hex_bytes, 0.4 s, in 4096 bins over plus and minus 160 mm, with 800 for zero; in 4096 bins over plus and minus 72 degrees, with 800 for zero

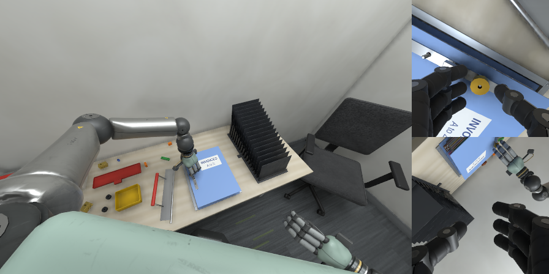R 309 557 90, -56 26 79, -71 -64 -29, 32, tips 0 -26 145, 23 23 147, 0 24 147, -23 24 146. L -87 711 361, 3 100 -4, -70 5 71, 33, tips 0 27 145, 23 -24 147, 0 -24 147, -23 -25 146. Base. Head 10 50. Camera 796, 0 77 64, 100 0 0

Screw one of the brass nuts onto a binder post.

800800800800800800BF38008008008008008008008008008008008008017ED7FB8067B42EABBF800800800800800800800800800800800800800800800800800
